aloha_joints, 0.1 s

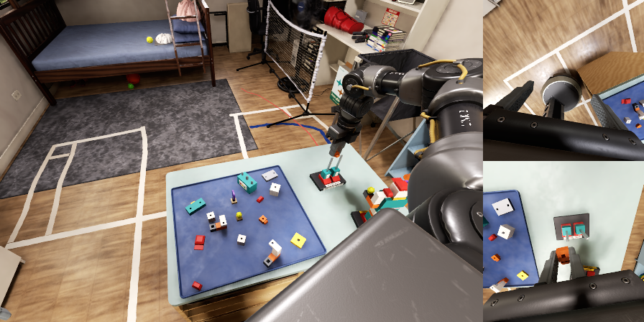R joints 94 71 -118 66 -68 11 -84, 429 -683 199, 0 1 -100, -16 -99 -1, 21. L joints 117 48 -126 132 -67 3 -162, 399 320 299, 0 -1 -100, 48 -88 1, 110. Torso joints 803. Base. Camera 117 -45 780, 58 -39 -72, -56 -83 0
[2.035, 0.840, -2.196, 2.312, -1.164, 0.051, -2.831, 1.00, 1.641, 1.245, -2.063, 1.155, -1.184, 0.194, -1.473, 0.19, 0.803, 0.000, 0.000, 0.000]

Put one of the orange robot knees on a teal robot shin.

[2.035, 0.839, -2.196, 2.311, -1.164, 0.052, -2.831, 1.00, 1.596, 1.187, -2.088, 0.897, -1.183, 0.306, -1.560, 0.00, 0.803, 0.000, 0.000, 0.000]
